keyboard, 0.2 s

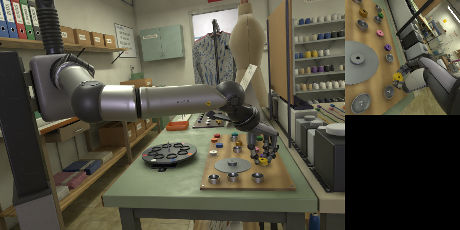R 199 258 596, 0 100 1, 92 0 40, 18, tips 13 24 104, 20 54 105, 6 55 105, -9 35 49. Base. Camera 304, -2 20 98, 99 11 0

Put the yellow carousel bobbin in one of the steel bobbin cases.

> a11 f1 s10 x15 ring 0 1 -2
